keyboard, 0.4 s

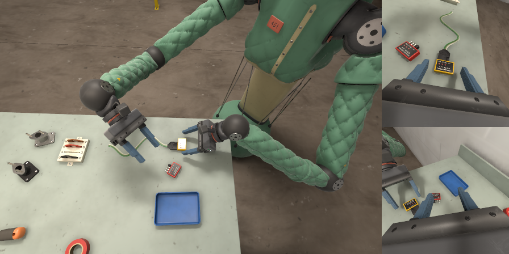R -116 499 187, 62 55 -56, -47 -31 -82, 60. L -4 628 273, -79 61 1, 1 0 100, 78. Camera 660, 2 88 48, 100 -3 0

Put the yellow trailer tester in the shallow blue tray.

L> a11 f12
